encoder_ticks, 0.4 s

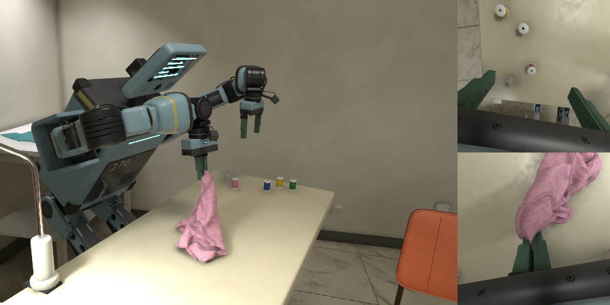R joints 147 28 -91 108 -79 93 -86, 491 -88 915, 15 -3 -99, -24 -97 -1, 3. L joints 158 46 -95 99 115 -104 55, 496 244 997, 0 0 -100, 0 -100 0, 110. Torso joints 253. Base. Camera 1062 -1034 1303, -44 86 -27, 88 47 5
3720,2362,1010,3273,1148,3101,1069,3,3848,2574,965,3179,3356,867,2678,110,253,0,0,2048

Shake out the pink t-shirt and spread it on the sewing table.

3676,2286,998,3262,1134,3068,1150,2,3848,2574,965,3179,3356,867,2678,110,253,0,0,2048
